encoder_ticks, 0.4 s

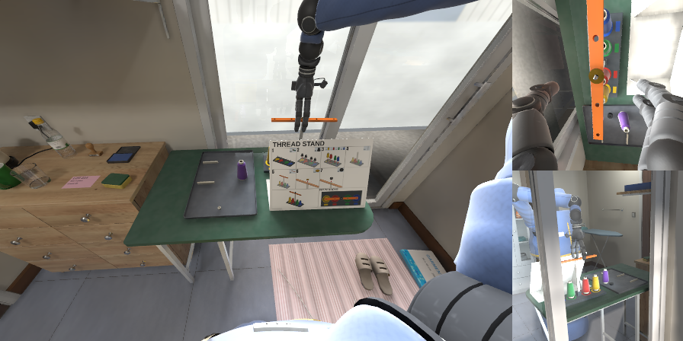R joints 134 38 -133 98 -72 24 -22, 819 -355 291, 11 -6 -99, -95 28 -12, 135, tips 0 -80 177, 15 78 178, -15 78 179. Torso joints 615. Base. Camera 138 -23 637, 72 -14 -68, -19 -98 0
3575,2485,537,3160,1226,2319,1796,135,0,-80,177,15,78,178,-15,78,179,615,0,0,2048

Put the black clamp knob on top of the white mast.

3556,2432,575,3136,1204,2357,1965,108,0,-69,177,15,58,178,-15,60,178,616,0,0,2048
